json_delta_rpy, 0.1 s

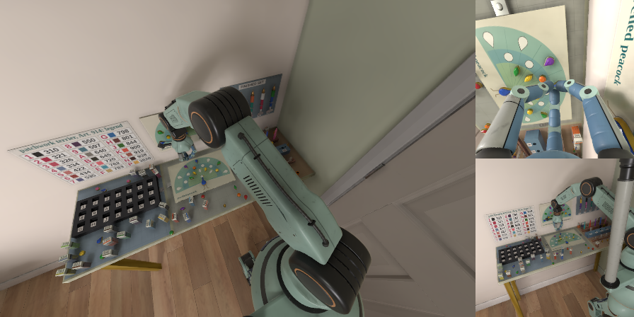R 586 210 884, 4 1 -100, 78 -63 2, 5, tips 0 -10 146, 9 6 146, -9 5 146. Base. Camera 38 180 1532, 54 -25 -81, -42 -91 0

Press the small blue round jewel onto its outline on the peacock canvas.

{"arm": {"position": {"x": -0.4, "y": -14.0, "z": 7.3}, "rotation": {"roll": 0.0, "pitch": -0.8, "yaw": 2.9}, "grip": 0.00, "thumb": {"thumb_x": 0.0, "thumb_y": 4.6, "thumb_z": -2.4}, "index": {"index_x": -5.8, "index_y": -2.5, "index_z": -3.5}, "middle": {"middle_x": 6.0, "middle_y": -3.5, "middle_z": -3.7}}}
